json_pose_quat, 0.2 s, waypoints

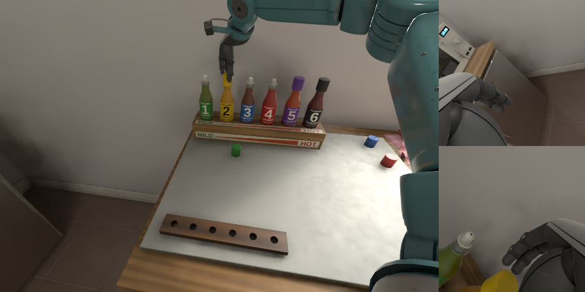R 678 -426 244, 5 -2 -100, 90 -43 5, 42, tips 15 18 125, 24 76 126, 6 75 125. L 403 398 323, 0 0 -100, -100 0 0, 96, tips 15 12 123, 21 -106 124, 4 -106 125. Base. Head -36 39. Camera 194 -50 446, 63 -45 -63, -58 -81 0
{"right": {"position": [0.678, -0.426, 0.244], "rotation": [0.022, 0.844, 0.535, 0.014], "gripper": 0.042, "thumb": [0.015, 0.018, 0.125], "index": [0.024, 0.076, 0.126], "middle": [0.006, 0.075, 0.125]}, "left": {"position": [0.403, 0.398, 0.323], "rotation": [0.000, -0.707, 0.707, -0.001], "gripper": 0.096, "thumb": [0.015, 0.012, 0.123], "index": [0.021, -0.106, 0.124], "middle": [0.004, -0.106, 0.125]}, "base": [0.000, 0.000, 0.000], "head": [-0.620, 0.676]}

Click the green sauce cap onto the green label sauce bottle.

{"right": {"position": [0.674, -0.424, 0.266], "rotation": [0.022, 0.837, 0.546, 0.014], "gripper": 0.044, "index": [0.024, 0.077, 0.126], "middle": [0.006, 0.076, 0.125]}, "left": {"position": [0.402, 0.398, 0.323]}}
